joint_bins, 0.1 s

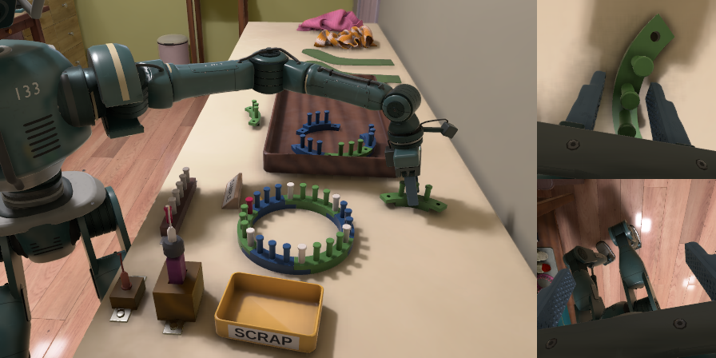R joints 120 66 -82 127 -57 110 -96, 294 -252 227, 0 0 -100, -28 -96 0, 110. L joints 60 90 -64 60 88 -72 17, 357 746 28, 18 19 -97, 72 -69 0, 42. Torso joints 330. Base. Camera 944 108 554, -77 38 -52, 44 90 0

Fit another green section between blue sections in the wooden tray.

128 128 128 128 128 128 128 255 127 128 128 127 129 129 128 97 128 128 128 128
